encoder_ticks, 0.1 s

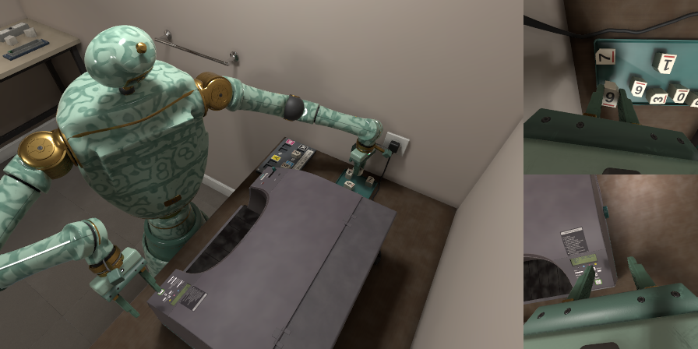R joints 68 58 -61 133 -153 98 19, 460 -195 270, 49 19 -85, 36 -93 0, 60. L joints 21 60 2 50 88 -100 5, 356 696 68, 1 1 -100, 15 -99 0, 25. Torso joints 326. Base. Camera 877 -134 1041, -56 38 -74, 58 81 -2
2826,2704,1354,3567,313,3166,2261,60,2292,2730,2071,2620,3045,906,2101,25,326,0,0,2048

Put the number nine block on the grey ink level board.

2827,2704,1355,3567,312,3168,2261,60,2074,2732,2231,2822,3105,843,2233,0,325,0,0,2048
